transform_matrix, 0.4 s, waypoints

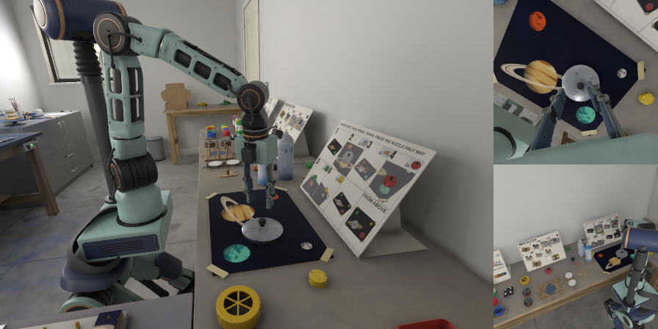R 385 -124 928, 6 8 -99, 74 -67 -1, 50. Base. Camera 252 -743 1256, 15 93 -34, 99 -17 -3
matrix: 0.665 0.745 0.055 0.385 0.740 -0.667 0.084 -0.124 0.099 -0.015 -0.995 0.928; gripper: 0.050
base: 0.000 0.000 0.000

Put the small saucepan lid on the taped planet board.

matrix: 0.689 0.725 -0.001 0.389 0.725 -0.689 0.008 -0.135 0.005 -0.006 -1.000 0.914; gripper: 0.051
